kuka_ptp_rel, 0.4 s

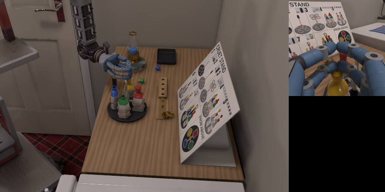R joints -82 75 104 81 -87 89, 462 470 159, 100 3 -5, 3 -100 -1, 0, tips 18 -8 145, 18 7 146, -18 7 146, -18 -6 146. Torso joints 594. Base. Camera 1194 -200 827, -54 56 -62, 72 69 0

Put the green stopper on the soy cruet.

PTP_REL {A1 -0.18, A2 -9.96, A3 11.14, A4 -9.58, A5 13.66, A6 3.71}
GRIP(38.8)
SET_thumb({thumb_x 0.0, thumb_y -16.5, thumb_z 1.0})
SET_index({index_x 0.0, index_y 17.7, index_z 1.0})
SET_middle({middle_x 0.0, middle_y 20.2, middle_z 1.7})
SET_ring({ring_x 0.0, ring_y -19.5, ring_z 1.8})
